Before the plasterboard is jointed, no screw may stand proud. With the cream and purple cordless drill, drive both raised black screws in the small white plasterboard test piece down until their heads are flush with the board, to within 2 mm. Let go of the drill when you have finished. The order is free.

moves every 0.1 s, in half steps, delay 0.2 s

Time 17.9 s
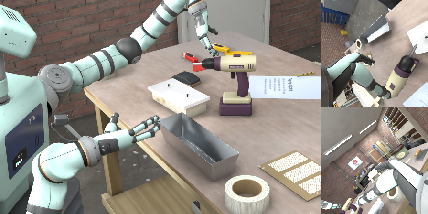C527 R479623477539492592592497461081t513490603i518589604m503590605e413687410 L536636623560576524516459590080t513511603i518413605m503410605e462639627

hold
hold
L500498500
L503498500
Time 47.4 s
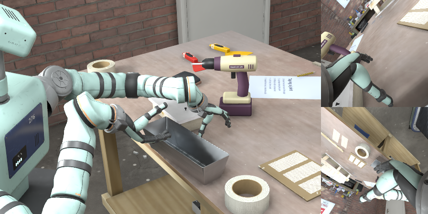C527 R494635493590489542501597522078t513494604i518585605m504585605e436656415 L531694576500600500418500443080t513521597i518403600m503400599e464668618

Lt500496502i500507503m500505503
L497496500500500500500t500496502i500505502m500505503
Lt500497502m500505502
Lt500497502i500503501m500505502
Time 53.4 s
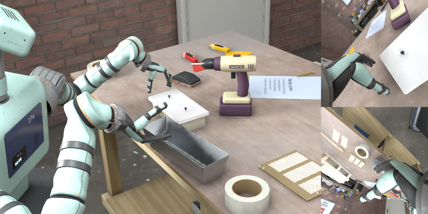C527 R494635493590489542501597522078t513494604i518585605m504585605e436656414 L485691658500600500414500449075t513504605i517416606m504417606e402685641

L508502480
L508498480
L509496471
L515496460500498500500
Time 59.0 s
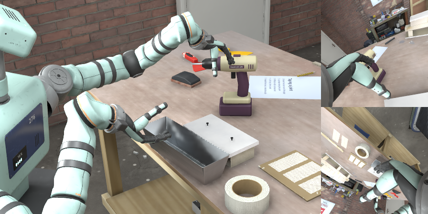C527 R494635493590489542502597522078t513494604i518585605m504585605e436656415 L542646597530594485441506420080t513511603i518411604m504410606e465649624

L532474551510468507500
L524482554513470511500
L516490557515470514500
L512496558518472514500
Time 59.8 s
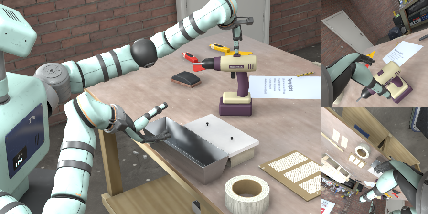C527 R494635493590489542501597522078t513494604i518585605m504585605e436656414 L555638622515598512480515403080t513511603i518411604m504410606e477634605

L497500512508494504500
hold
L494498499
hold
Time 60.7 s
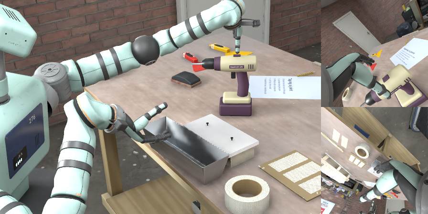C527 R494635493590489542501597522078t513494604i518585605m504585605e436656414 L556639628508598520487521403080t513511603i518411604m504410606e478629600

hold
hold
L497520502
L497546507
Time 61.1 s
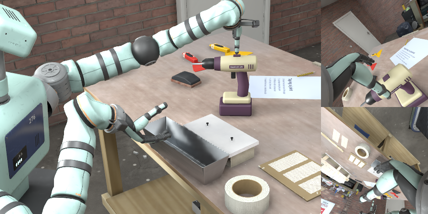C527 R494635493590489542501597522078t513494604i518585605m504585605e436656414 L555639627508598520486521403080t513511603i518411604m504410606e478630600

L501566512
L503576515
L502572513
L501560512
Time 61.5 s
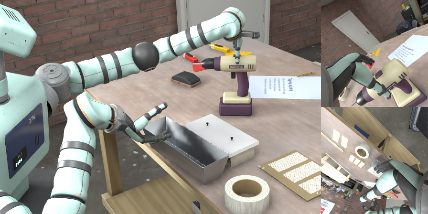C527 R494635493590489542501597522078t513494604i518585605m504585605e436656414 L556651630508598520486521403080t513511603i518411604m504410606e478636604

L499544508
L496528505
L496514501
L496506501
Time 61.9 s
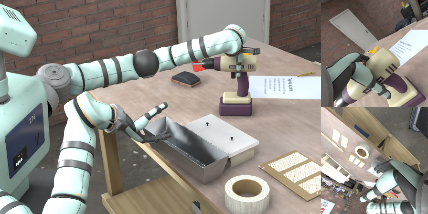C527 R494635493590489542501597522078t513494604i518585605m504585605e436656414 L557664632508598520486521403080t513511603i518411604m504410606e477643606

L497502502
L497500502
hold
Lt500498501
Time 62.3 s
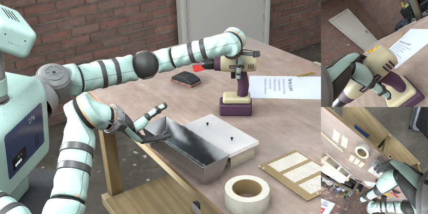C527 R494635492590489542502597522078t513494604i518585605m504585605e436656414 L557665632509598520486521403080t513512603i518411604m504410606e477644607

Lt500501500i500502501m500506500
Li501506502m500518501
Li501519504m500520501
Lt500501500i502521503m499516501
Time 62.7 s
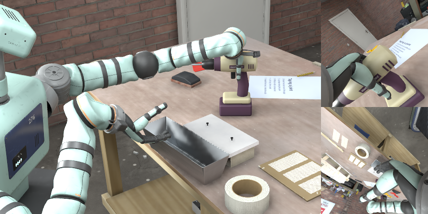C527 R494635492590489542501597522078t513494604i518585605m504585605e436656415 L557665632508598520486521403080t513513602i518413605m504417606e477644607

Lt500502499i501521502m500520496
Lt501493502i501521499m500519495
Lt502481503i500521497m501519494
Lt503472504i500521496m501517491
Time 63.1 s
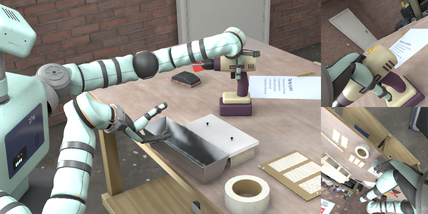C527 R494635493590489542502597522078t513494604i518585605m504585605e436656415 L557665633508598520487521403067t513515602i520433608m503438605e477644607

Lt503465503i498520494m501516490
Lt503464498i497519493m500515489
L498498497t504461493i496518493m499515488
Lt503461491
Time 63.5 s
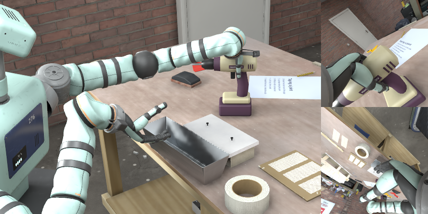C527 R494635493590489542502597522078t513494604i518585605m504585605e436656415 L557665633509598520487521403036t515498605i521446606m506453599e476644607

Lt503461489i498515495
Lt503461489i499514496
Lt502462489m500514489
hold
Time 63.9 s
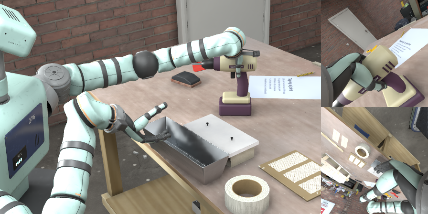C527 R494635493590489542501597522078t513494604i518585605m504585605e436656414 L557666633508598519486520403030t514493604i520448604m504454598e476644607

L497494495
hold
L497490495
L497484495
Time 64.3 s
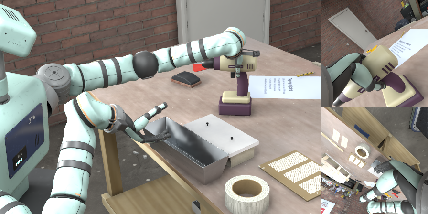C527 R494635493590489542501597522078t513494604i518585605m504585605e436656414 L557666633509598519487520403029t512492604i522447605m504454599e476644607

L495464496503502500500
L492440499502506499500
L486420505501516492500
L483404507504526485500
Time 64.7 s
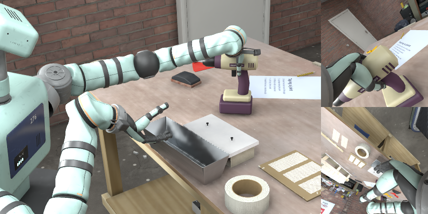C527 R495635493590489542501597522078t513494604i518585605m504585605e436656414 L558663633509598520485521403029t512492604i522447605m504454599e476644607

L481418511504530482500
L484442512502530482500
L488458511499530481500
L491464509498532480500e452492554
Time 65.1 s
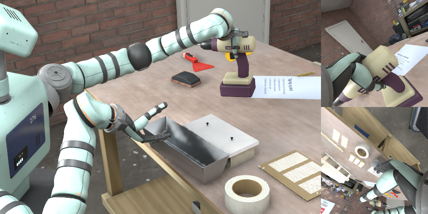C527 R494635493590489542502597522078t513494604i518585605m504585605e436655414 L557648636525595519470526408029t512492604i522447605m504454599e471641617

L489468508498530480500e448490552
L484466509495530479500e454488545
L481462511490530480500e447488543
L478458518489528478500e447478540
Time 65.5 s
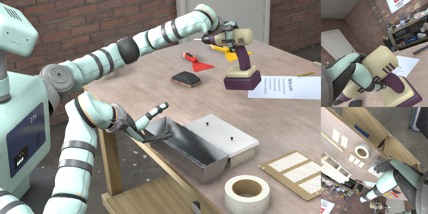C527 R495635493590489542501597522078t513494604i518585605m504585605e436655414 L557643638542590510453531417029t511492604i522447605m504454599e460639630

L475458523487528478500
R496498498 L472458523485528479500
R496498505500504497500 L470456517482526478500
R497500512502508496500 L470460507480526480500
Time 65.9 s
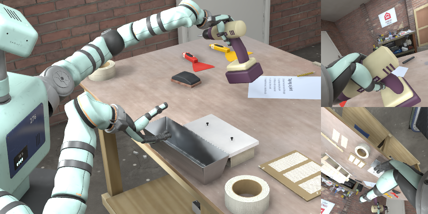C527 R495635493590489542501597522078t513494604i518585605m504585605e436656414 L554637642556582492441533426029t510492604i522447605m504454599e446635639

R499500523503510493500 L473466490479524481500e455460510
R503502532503512493500 L478474469474524481500e473496510
R507504537503512493500 L477480457473524483500
R508506539501510492500 L476482456471522484500
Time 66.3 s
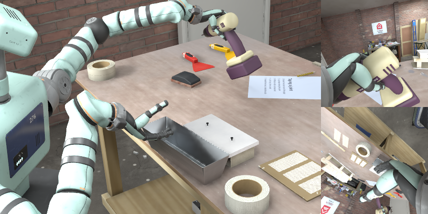C527 R496636498592485535507597524078t513494604i518585605m504585605e440656420 L550632639563569466431531435029t509492604i523447605m503454599e433625644

R509506540503508493500 L474482450468520486500
R510504537503508493500 L474482443466520487500
R510502535503504493500 L475484434466518487500
R513504532503502493500 L478486427466518490500
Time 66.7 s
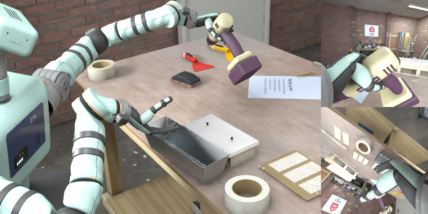C527 R499638508594480528514596524078t513494604i518585605m504585605e445657429 L546631628562554443423525441029t509492604i523447605m503454599e431638647

R516506533501500494500 L480488424463518492500
R519504533501496494500e510512535 L480490421463516492500
R519504533502494496500e507512530 L482494417461514494500t509464490
R519504530500492497500e506506525 L483496414459514495500
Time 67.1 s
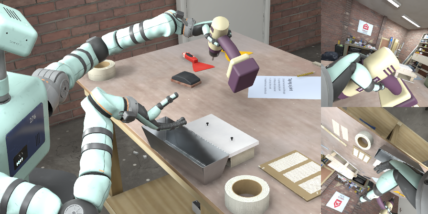C527 R503639515593476528517595525078t513494604i518585605m504585605e447658435 L543630613557537426418517445029t508492604i523447605m503453599e431643648

R521502529500490497500 L484494408459514495500
R523502528502488496500 L485498407459512495500
R524502527500486497500 L487498403459510495500
R525504524500484497500 L491500401458510496500
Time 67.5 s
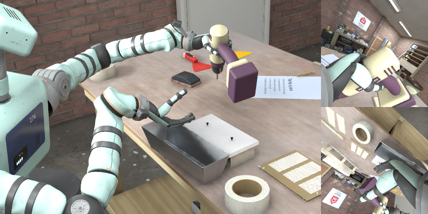C527 R509641523591474533518595527078t513494604i518585605m504585605e449660441 L541631593550514414413506451029t507492603i523447605m503453599e434649646

R523502523502484499500 L494502399458510496500
R521502519500484500500 L493502397459510495500
R520502518500484500500 L494504396459510495500
R518500514502486499500 L495504400462508495500
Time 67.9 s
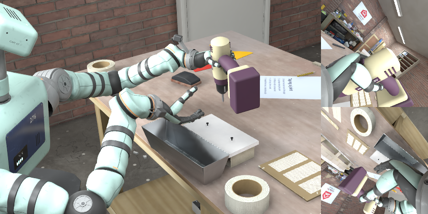C527 R516642529586473543515594529078t513494604i518585605m504585605e449659443 L541633571543488411410496457029t505491603i523447605m503452599e444672635

R511498509502488499500 L495500425470504497500
R505498507500492500500 L495496455480502497500
R494496502500500500500 L494490499500500500500
L498492501
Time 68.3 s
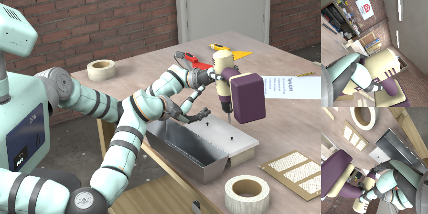C527 R520643532581472552512594531078t513494604i518585605m504585605e450657444 L540634554539469413408490462029t504491603i523447605m503451599e452691613

hold
R494494495
hold
hold
